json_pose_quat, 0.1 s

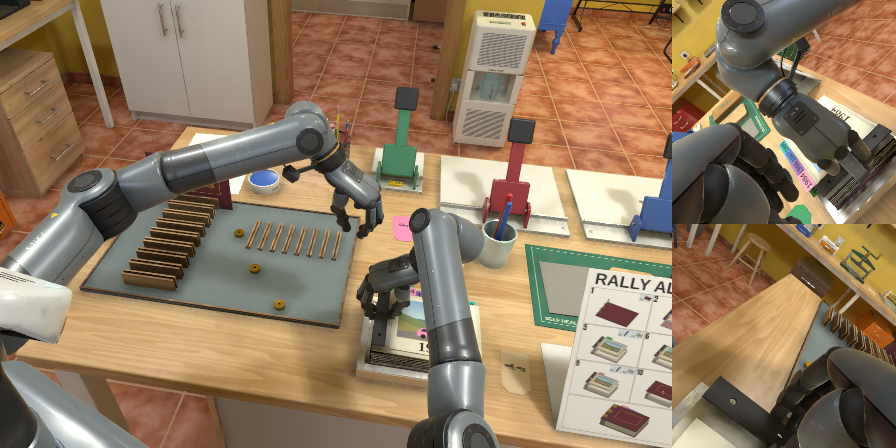R 617 -103 97, -2 2 -100, -37 93 3, 20, tips 17 29 124, 25 65 125, 6 65 125, -14 43 56. L 670 -5 228, 1 3 -100, -25 97 3, 13, tips 16 -32 123, 25 -62 125, 6 -62 125, -13 -40 66. Base. Camera 12 -329 870, 66 37 -65, 50 -86 3
{"right": {"position": [0.617, -0.103, 0.097], "rotation": [0.008, 0.190, -0.982, -0.012], "gripper": 0.020, "thumb": [0.017, 0.029, 0.124], "index": [0.025, 0.065, 0.125], "middle": [0.006, 0.065, 0.125], "ring": [-0.014, 0.043, 0.056]}, "left": {"position": [0.670, -0.005, 0.228], "rotation": [0.009, -0.125, 0.992, 0.014], "gripper": 0.013, "thumb": [0.016, -0.032, 0.123], "index": [0.025, -0.062, 0.125], "middle": [0.006, -0.062, 0.125], "ring": [-0.013, -0.040, 0.066]}, "base": [0.000, 0.000, 0.000]}

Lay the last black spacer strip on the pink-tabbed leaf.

{"right": {"position": [0.616, -0.102, 0.104], "gripper": 0.005, "thumb": [0.017, 0.038, 0.122], "index": [0.025, 0.061, 0.124], "middle": [0.006, 0.060, 0.123], "ring": [-0.014, 0.043, 0.057]}, "left": {"position": [0.669, -0.005, 0.228], "thumb": [0.016, -0.033, 0.123], "ring": [-0.013, -0.040, 0.067]}}
